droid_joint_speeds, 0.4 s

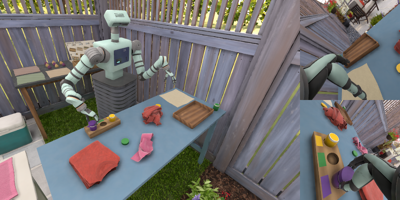R joints -27 36 35 113 94 -82 -18, 256 -495 93, 2 -3 -100, 94 34 0, 43, tips 13 10 104, 18 64 105, 4 66 105. L joints 28 -8 7 120 38 -131 44, 476 188 208, 0 0 -100, -100 0 0, 81, tips 13 10 103, 18 -89 104, 3 -90 105. Torso joints 288. Base. Camera 986 -942 775, -45 72 -53, 83 55 4

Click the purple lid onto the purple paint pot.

[0.02, -0.03, -0.03, -0.03, -0.05, 0.02, -0.05, 0.65, 0.000, 0.000, 0.000, 0.000, 0.000, 0.000, 0.000, 0.000, 0.000, 0.00, 0.00, 0.00, 0.00, 0.00, 0.00, 0.00, 0.00, 0.000, 0.000, 0.000, 0.000, 0.000, 0.000, 0.000, 0.000, 0.000, 0.000, 0.000, 0.000, 0.000]
